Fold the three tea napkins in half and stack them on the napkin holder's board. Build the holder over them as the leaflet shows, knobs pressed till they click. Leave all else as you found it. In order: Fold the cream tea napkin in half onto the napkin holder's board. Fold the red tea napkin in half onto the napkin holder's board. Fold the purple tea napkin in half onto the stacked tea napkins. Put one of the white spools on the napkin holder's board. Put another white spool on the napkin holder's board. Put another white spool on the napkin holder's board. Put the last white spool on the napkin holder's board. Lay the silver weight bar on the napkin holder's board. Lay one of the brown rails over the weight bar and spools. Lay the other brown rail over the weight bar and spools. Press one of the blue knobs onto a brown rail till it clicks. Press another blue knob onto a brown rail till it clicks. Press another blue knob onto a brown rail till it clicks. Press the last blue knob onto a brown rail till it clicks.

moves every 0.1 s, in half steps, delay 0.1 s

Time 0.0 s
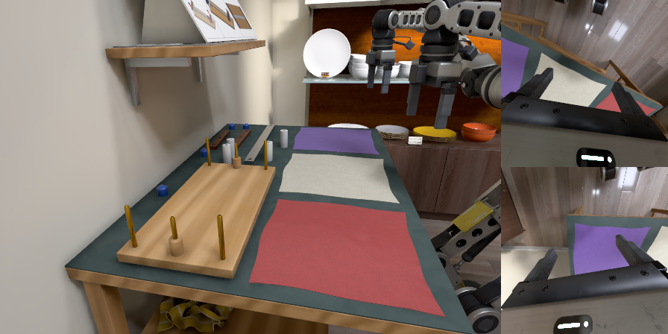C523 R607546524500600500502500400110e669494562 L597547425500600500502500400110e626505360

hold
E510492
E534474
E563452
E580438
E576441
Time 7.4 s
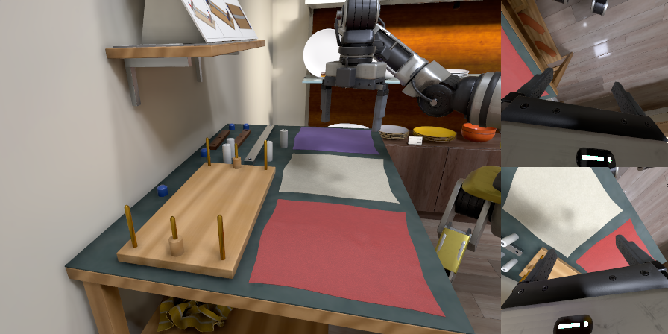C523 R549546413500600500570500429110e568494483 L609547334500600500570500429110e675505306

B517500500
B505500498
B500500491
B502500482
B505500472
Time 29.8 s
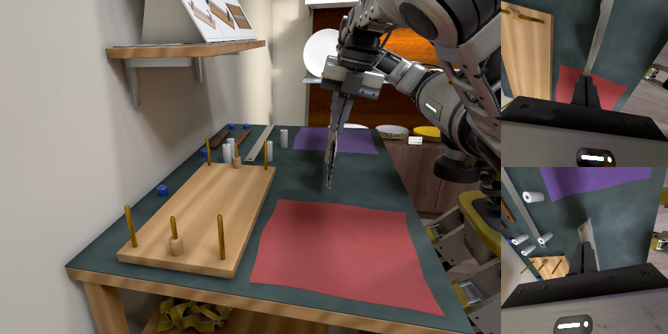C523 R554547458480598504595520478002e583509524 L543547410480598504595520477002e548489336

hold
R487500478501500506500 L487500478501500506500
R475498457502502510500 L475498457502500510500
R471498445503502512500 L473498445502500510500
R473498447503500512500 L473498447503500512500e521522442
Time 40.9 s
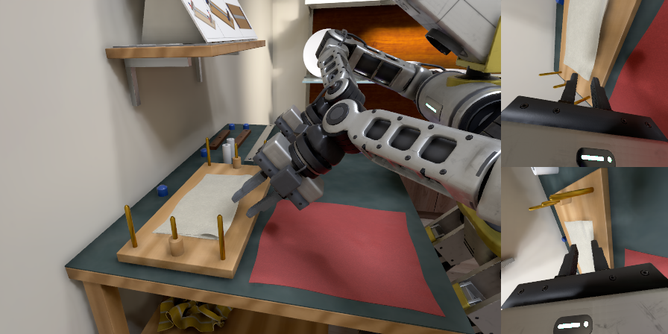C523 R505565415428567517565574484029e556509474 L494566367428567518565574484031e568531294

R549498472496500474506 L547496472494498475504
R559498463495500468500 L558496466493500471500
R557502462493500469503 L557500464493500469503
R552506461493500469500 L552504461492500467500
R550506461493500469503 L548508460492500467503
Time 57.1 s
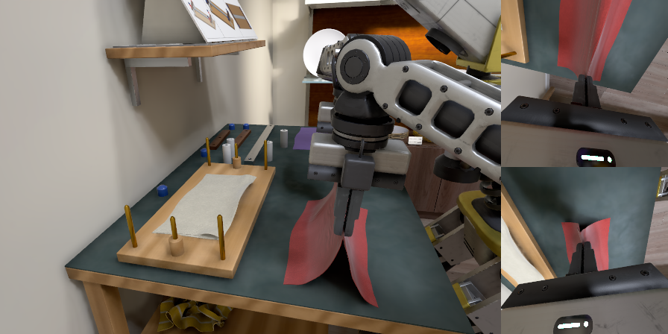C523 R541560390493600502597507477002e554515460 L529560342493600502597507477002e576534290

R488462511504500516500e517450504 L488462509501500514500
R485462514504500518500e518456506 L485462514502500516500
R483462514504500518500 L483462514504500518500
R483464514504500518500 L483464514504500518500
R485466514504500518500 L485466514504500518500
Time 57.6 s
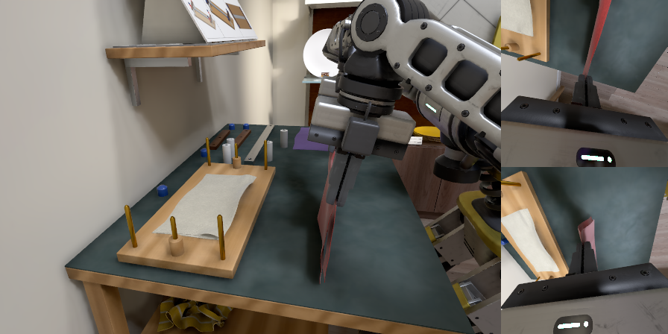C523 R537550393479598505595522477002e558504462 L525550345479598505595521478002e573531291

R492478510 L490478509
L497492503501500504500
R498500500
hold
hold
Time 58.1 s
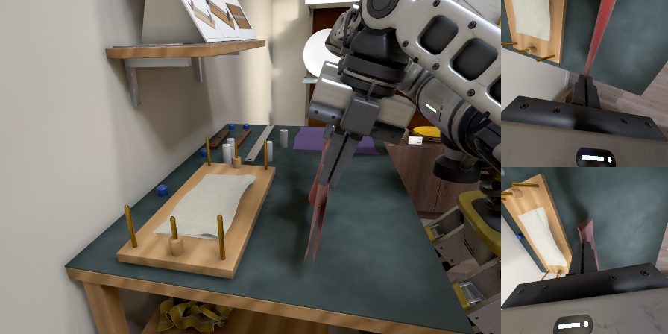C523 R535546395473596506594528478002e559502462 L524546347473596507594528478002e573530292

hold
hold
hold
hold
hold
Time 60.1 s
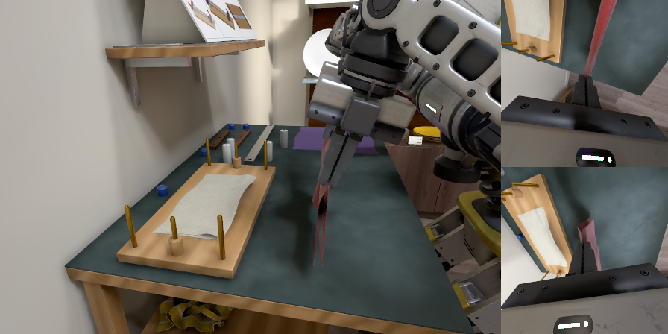C523 R535546395473596506594528478002e559502462 L524546346473596507594528478002e573530292

hold
R482496519503500512500 L482496519503500512500
R466490537506500523500 L466492537506500523500
R457488545507500529500 L457490545505500528500
R457488543509500529500 L456490541506500527500
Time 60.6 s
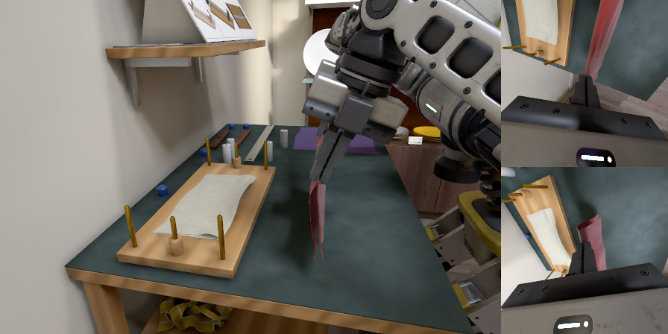C523 R531545400463592509590538479002e560501467 L519545352463593509590538479002e571528293

R454490540508502527500 L456490539507502529500e495488503
R453492536506502527500 L455490537507502529500
R452492532506500525500 L454492531506500525500
R452494530506500523500 L451498528506500523500
R450496524506500523500e505494513 L448496525506500523500
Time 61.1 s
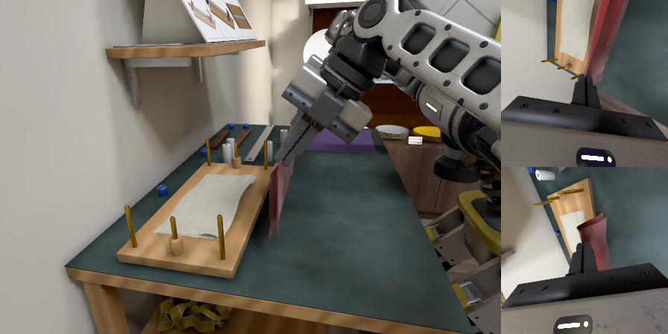C523 R518542410442580515578560481002e561498473 L507543361442580514578560481002e568526294

R449496520506500523500e504496509 L449496520506500523500
R449496518505500521500e502500508 L449498518506500523500
R449500518505500521500e499502506 L448500516505500521500
R450500516505500519500 L450500516505500519500
R452500513504500516500 L452500513504500516500
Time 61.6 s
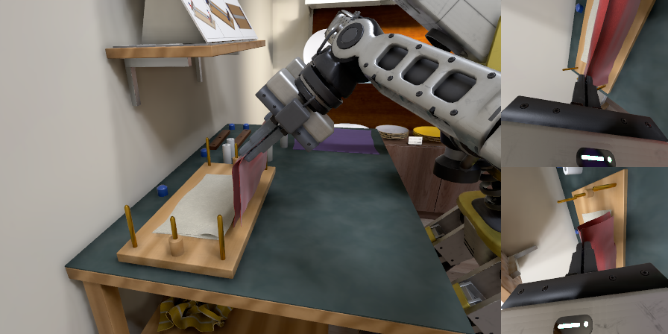C523 R504542415427565518564576485002e561498475 L493542367427566517564575484002e564526296

R454502513503500514500 L453502511503500514500
R454502513503500512500 L455502511503500512500
R455502511503500512500 L457500510503500512500
R457502510503498512500 L457500510503500512500
R459502510503498512500 L457502510503500512500
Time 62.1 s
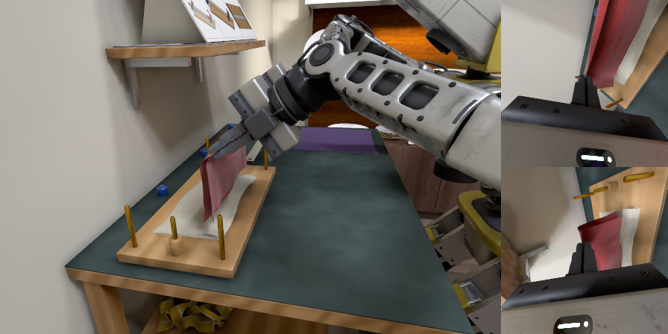C523 R492542419420556520554583487002e560502475 L481542370420557519555582487002e560525299

R460500512502500510500 L459502510503500512500e484494512
R459502510502500508500 L459502508502500510500e486488511
R461502509501500506500 L461502507e481494515
R463504509 L463504509e479496515
R465504508500500502500 L465504508500498502500e479494517
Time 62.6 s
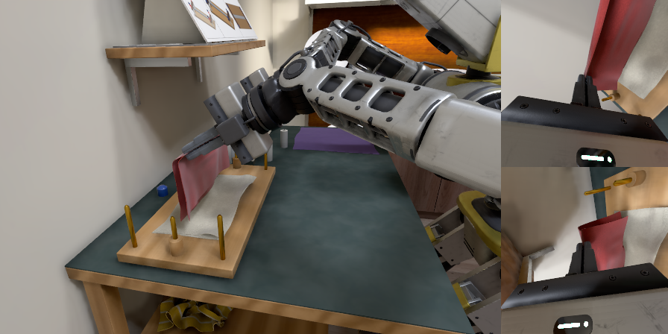C523 R481543421416550521548587489002e558505474 L469543373416550520549586488002e555524302

R465504508 L467502508
R467504508 L466502506
R467502508 L465504506
R467502508500500502500e496506491 L465504508
R465504508 L467504508500500502500
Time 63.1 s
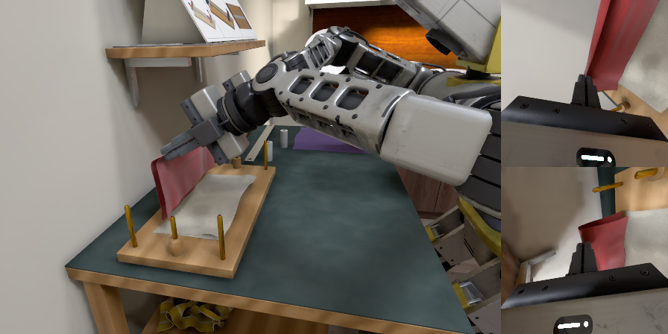C523 R472544423415549520548587489002e556508472 L460544375415550520548587489002e550522307

R467502508 L467504508
R467504508 L466504506
R469504509500500502500 L469502507
R481502507 L481502505
hold
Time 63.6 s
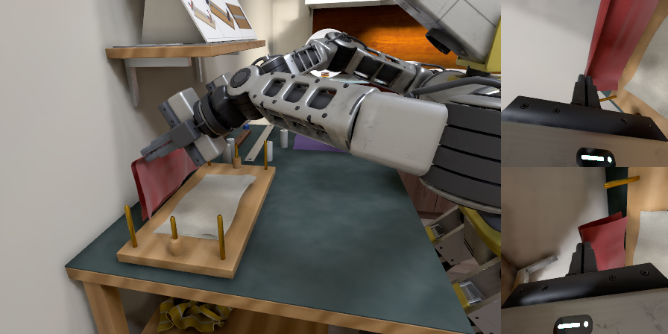C523 R463545426415548521547588489002e555511470 L451545377415549520548587489002e545522312

L500498500500500502500
R500500500
hold
hold
hold
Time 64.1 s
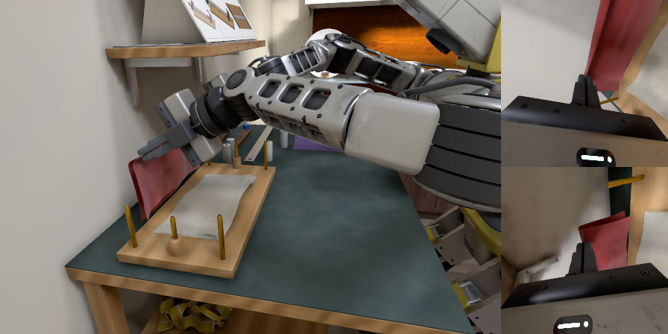C523 R463545426415548521547588489002e555511470 L451545377415548520547588489002e545522312

hold
hold
R510506498500500498500 L511506495500500498500
R519512495499500496500 L521510493499500496500
R525514494499500494500 L525512494499500496500
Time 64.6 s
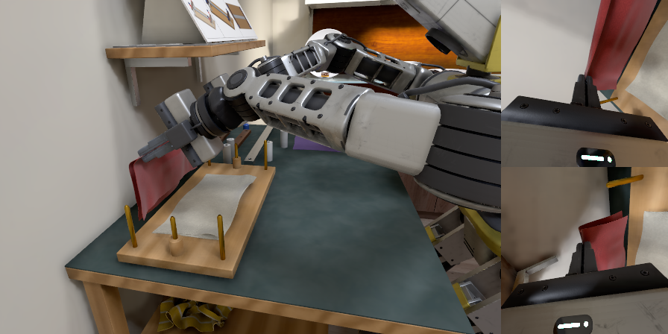C523 R464546425415549520548587489002e555511471 L453546377415549520548587489002e546522310

R523516494499500494500 L523514494499500496500
R523518493497500495500 L523518494499500494500
R523520493497500495500 L523520494499500494500
R523520494499500494500 L523522494499500494500
R523522494498500492500 L523522494498500492500
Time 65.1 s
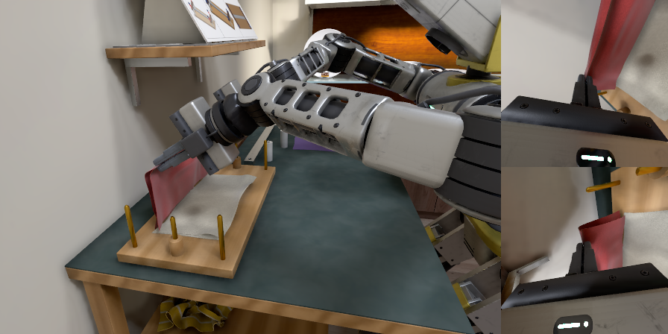C523 R470550424418554519552584487002e555511473 L459550375418553520552585488002e549524307

R521524495e500498500 L521524495
R521524495499500496500 L521522495499500496500
R523522494499500496500 L523524494499500496500
R523522494499500494500 L521522495499500494500
R521524495 L521524495
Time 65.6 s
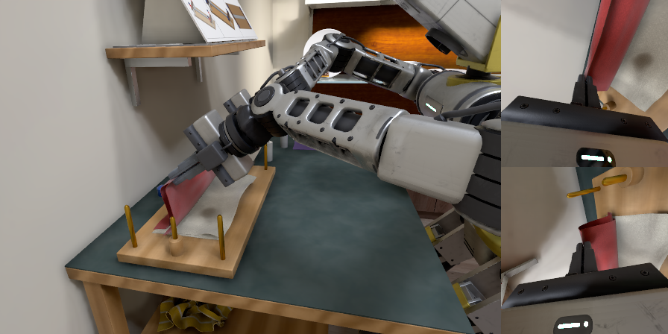C523 R477556422420558519556582486002e555512474 L465556374420557519556582487002e552526305

R521524495501500496500 L521524495499500496500
R521522495501500496500 L521522495499500496500
R521520495499500496500 L521520495499500496500
R519522495499500496500 L521522495499500496500e510502491
R519522495499500496500 L519522495499500496500e509500494
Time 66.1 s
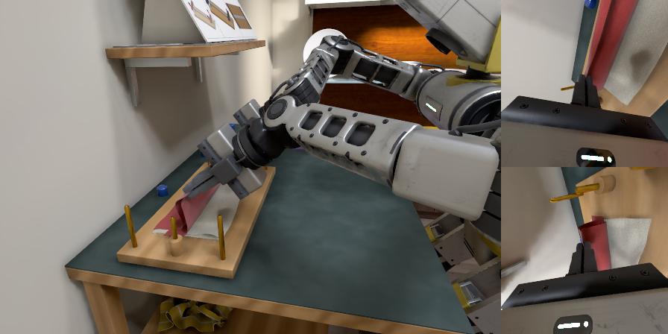C523 R482562421423561518559580486002e554513474 L471562372423560519559580486002e554528302

R519520495499500496500 L518520496499500496500
R519520495499500496500 L519520495499500496500
R518520496499500496500 L519520495499500496500
R518520496499500496500 L518520496499500496500
R518518496499500496500 L518518496499500496500
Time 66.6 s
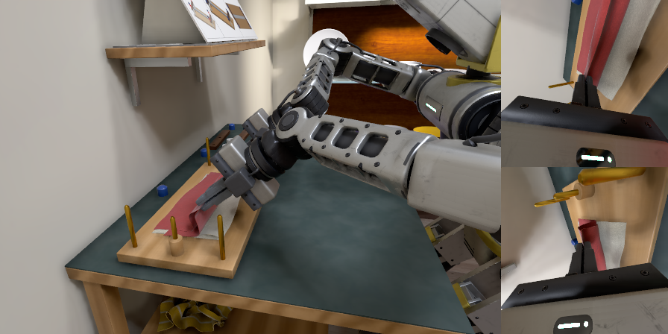C523 R487568419425563518562577485002e554515475 L476568371425563518561577485002e556529300

R518518496 L518518496
R518516496499500496500 L516516496500500498500
R516516496e501496496 L516516496499500496500
R516514496499502496500e501498496 L516516496
R516514496 L516514496499500496500
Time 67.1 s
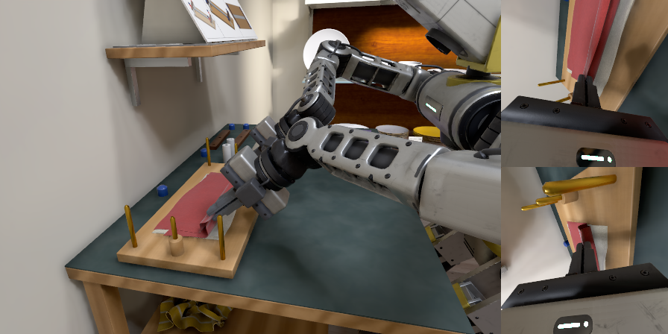C523 R492573418427566517564576485002e554515474 L481572370426565518564576485002e559531299

R516514496500500498500 L516514496
R516514496500500498500 L514512497500500498500
R510508498500500498500 L509508496
hold
hold
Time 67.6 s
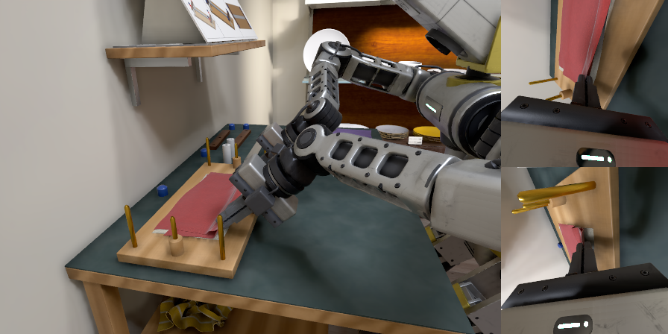C523 R495575418428567517565574484002e553516474 L484575369428567517565575485002e560532298

hold
R490490502 L491492504
R482482504500500502500 L481482507500500502500
R479478505501500504500 L477476507499500504500
R479476505501498504500 L479476507501500504500
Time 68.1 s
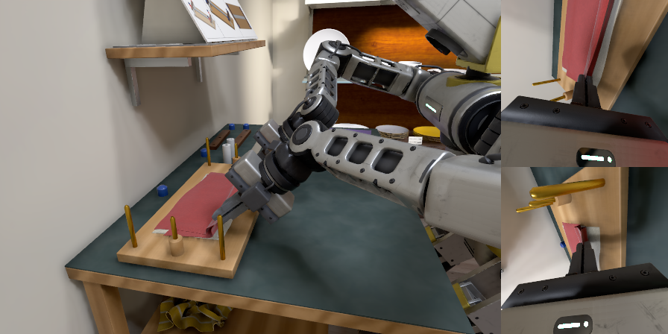C523 R492572418427566518564575484002e554515474 L481572370427566517564575484002e558531299

R479476505501498504500 L479476507501500504500
R479476507501500506500 L479476505501500504500
R477474507501500506500 L477474506501500506500
R477472506501500506500 L477472506501500506500e492484508
R477474506501500506500 L477472506501500506500
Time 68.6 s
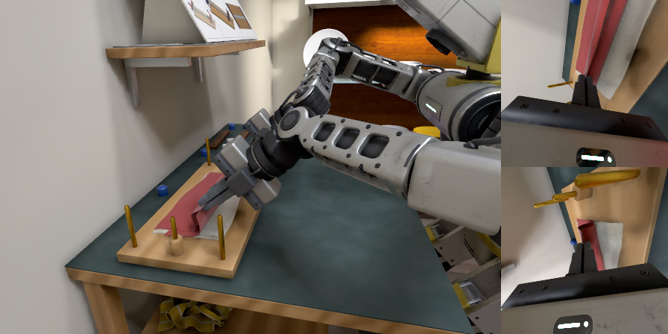C523 R486565420424563518561578486002e554514475 L475566372424563518561578485002e555528301

R479474505502500508500 L477474506502500508500
R477472506502500508500 L477474506502500508500
R477472506501500506500 L477474506501500506500
R476472504501500506500e503488495 L477472506501500506500
R476474504501500506500e503488495 L477472506501500506500
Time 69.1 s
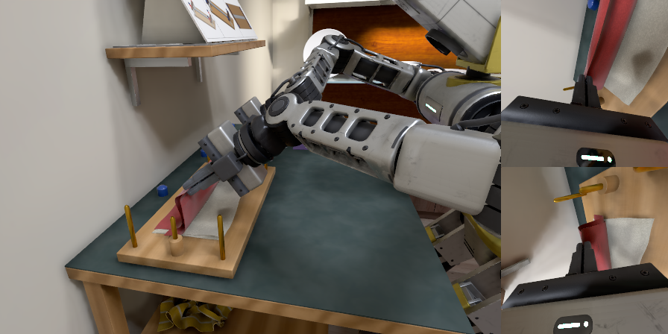C523 R480558421420558519556582487002e555511474 L469558373421558519556582486002e553526303

R479474505501500506500e503490495 L479472505501500506500
R479474505501500506500 L477474506501500506500
R477474506502500508500 L477474506502500508500
R477476506501500506500 L477476506502500508500
R477480506501500506500 L477480506501500506500
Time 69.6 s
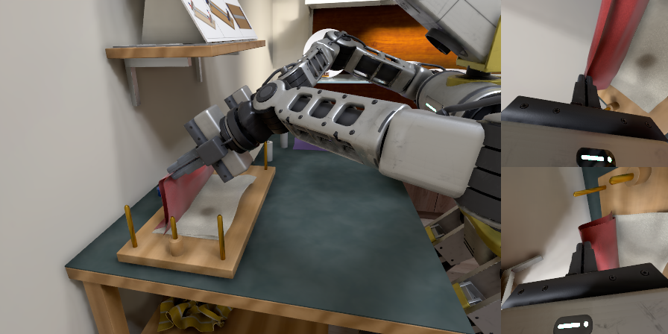C523 R474551423417553520552585488002e555510473 L462551375417553520551585488002e551524306

R477482506 L477482506501500504500
R477486506501500504500 L477486506
R477488506 L477488506501500504500
R475490506501500504500 L477490506
R475490506 L477490506
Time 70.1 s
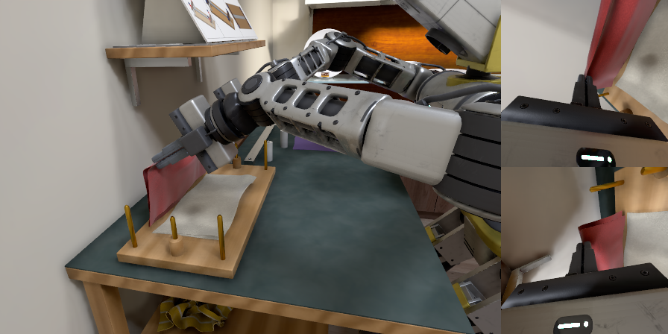C523 R467547424416550520549587488002e555511472 L456548376416550520549587488002e547523309

R477490506501500504500 L477490506500500502500
R479492505 L479492505501500504500
R486496503 L486496503
L494498501
R500498500
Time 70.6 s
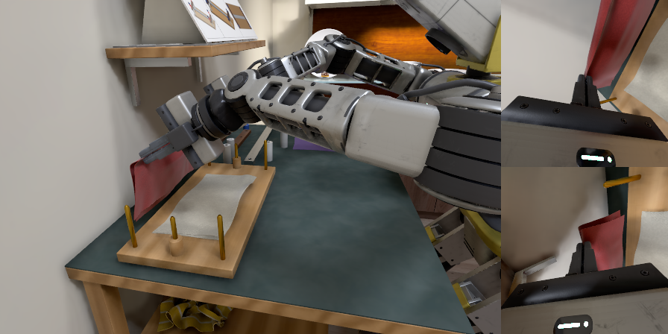C523 R463546425415549520547587489002e555512470 L452546377415549520547587489002e545522311

hold
hold
R504510499 L504510499500500498500
R506520499500500498500 L505518497
R506524499499500496500 L507524496499500496500
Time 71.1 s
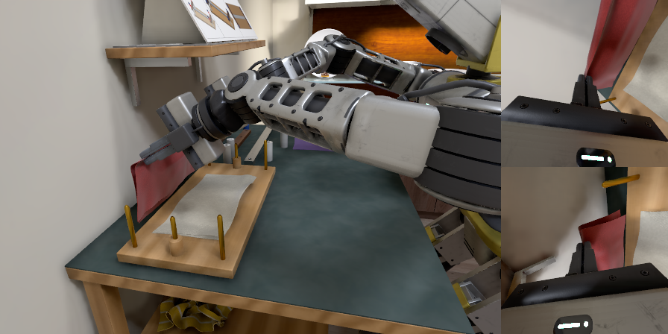C523 R464548425415549520548587489002e554513471 L452548377415549520548587488002e545523311

R508522498499500496500 L507524496499500496500
R510522498499500496500 L510522498499500496500
R512522497499500496500 L512522497499500496500
R514522497499500496500e500498502 L516520496499500496500
R518520496499500496500 L518520496499500496500
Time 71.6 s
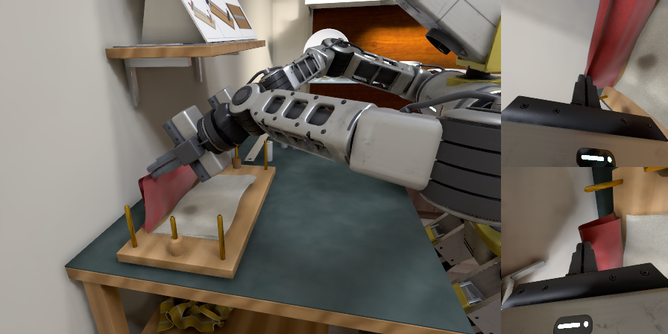C523 R466554425417552520551585488002e554514472 L455554376417553520551585488002e546524310

R519518493499500496500 L519520495499500496500
R519520495499500494500 L519520495499500494500
R521520495499500494500 L521520495499500494500
R523518494499500496500 L521518495499500496500
R523518494499500496500 L523518494499500496500
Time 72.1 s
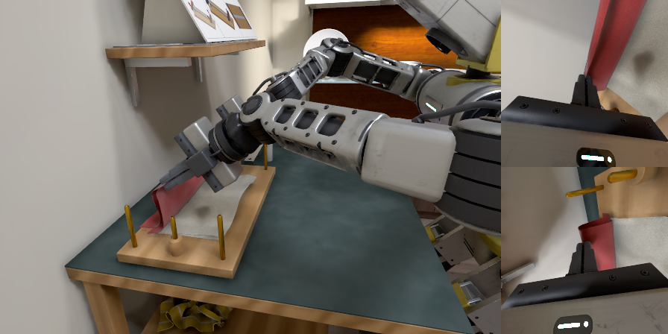C523 R472559423419556519554583487002e554514473 L461559375420556519555583487002e549526307

R523518494499500496500 L523518494499500496500
R523518494499500496500 L523518494499500496500
R523516494499500496500 L523516494499500496500
R525516494499500494500 L525516494499500496500
R525518494 L525516494499500496500e512498491
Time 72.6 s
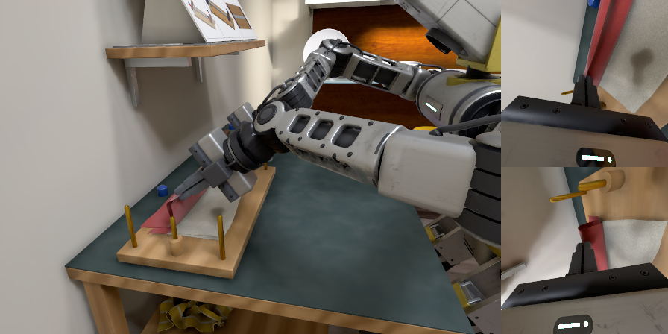C523 R479564422422559518558580486002e554515474 L467564373422559519558581486002e552528304

R523518494499500496500 L523518494499500494500
R524516496499500496500e502494500 L523516494
R524516496499500496500 L523516494499500496500
R523516494499500496500 L523516494499500496500
R521518495499500494500 L521516495499500494500
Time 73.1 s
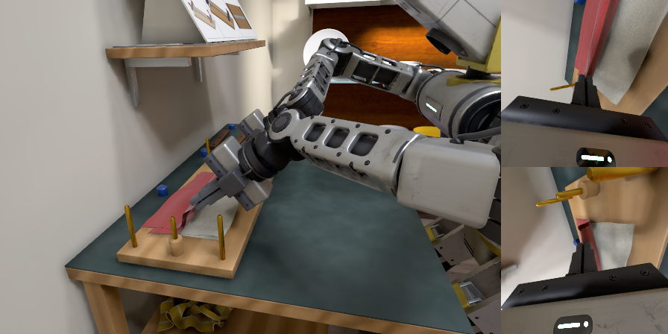C523 R485568420424562518560578486002e554515475 L474568372424562518561578485002e555529302

R521516495 L521516495
R521514495499500496500 L521516495499500496500
R519514495499500496500 L521514495
R519512495499500496500 L519514495499500496500
R519512495 L519512495
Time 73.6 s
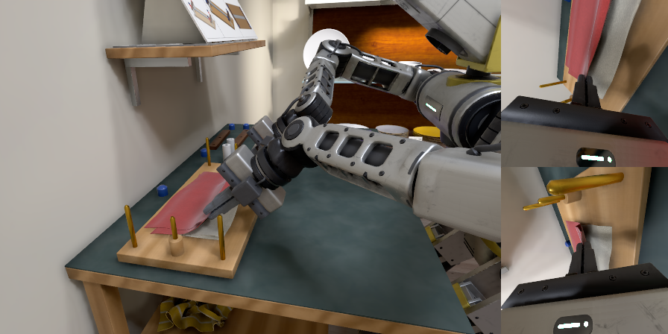C523 R491572419426565517563576485002e554515475 L479572371426565517563576485002e557530300

R518512496500500498500 L518512496499500496500
R518512496499500496500 L518512496
R518512496 L518512496500500498500
R518510496 L518510496500500498500
R512506497501500498500
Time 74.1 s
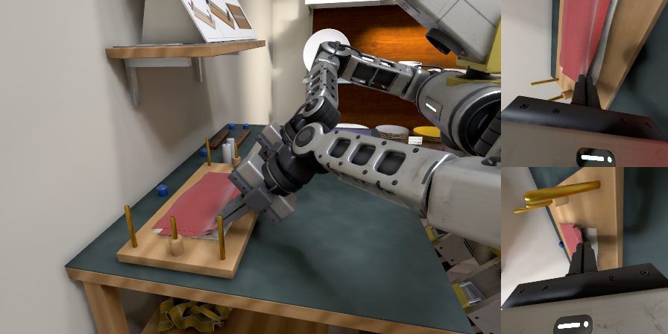C523 R495575418427567517565575485002e553516475 L484575369428567517565574484002e560532298

L504502499
hold
hold
R496498501498500500511 L496498501500500500511
R494494501498500500516 L494494501500500500516
R494494501 L494492501
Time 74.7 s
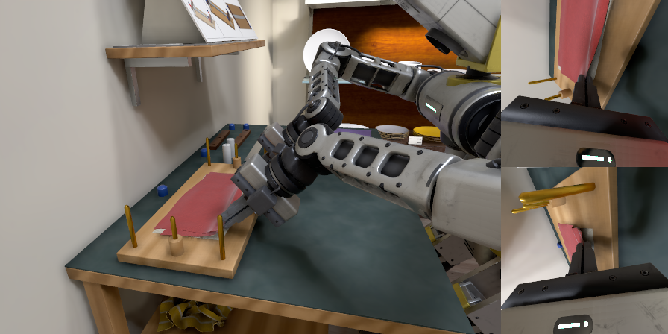C523 R495575418428567517565574484018e553516475 L484575369428567517565574484018e560532298

R494494501 L494492501
R496496501
hold
R506496499 L506496499
R512494497 L512494497
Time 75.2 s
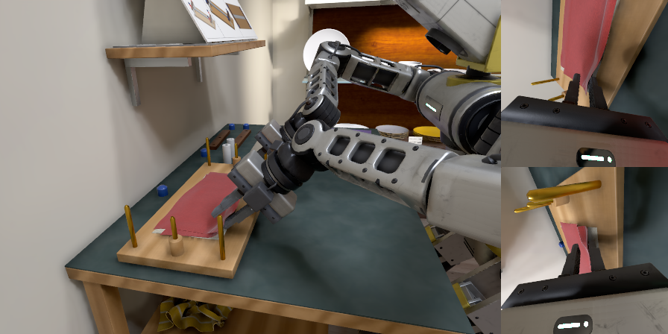C523 R495574418428567517565574484018e554516475 L483574370428567517565574484018e560531298

R514490497 L514490497
R514488497 L514488497
R516488496 L516488496
R518488496502500500504 L518488496500500500504
R519480495 L521482495
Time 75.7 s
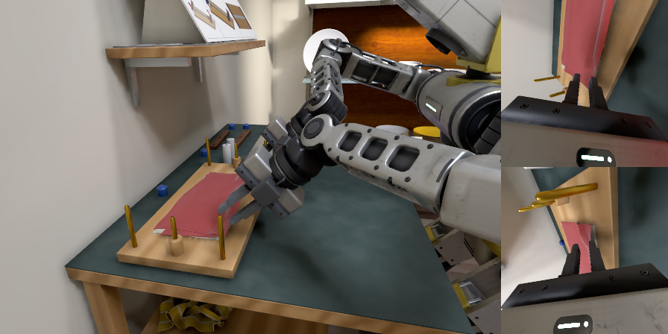C523 R499571417428567517565574484018e554514475 L487571369428567517565574484018e563532296

R525474494500500500507e508476498 L525474494500500500507
R530470495 L527468494
R527470494 L525472494
R516482496 L516482496
hold
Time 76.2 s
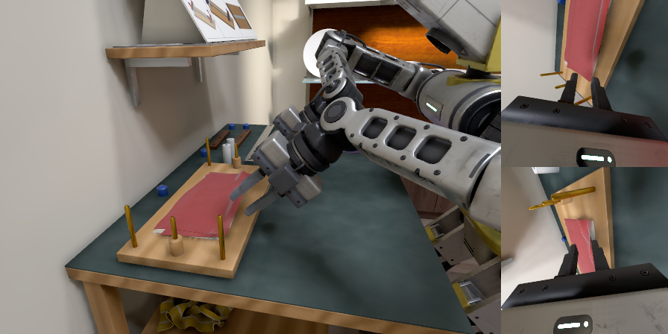C523 R505564415428567517565574485026e556509475 L494564367428567517565574484026e567532294

hold
hold
R528496506497500488503 L528496506501504485503
R556490511494500477507 L555490514502506473507
R564488520494500473500 L565486522503508470500
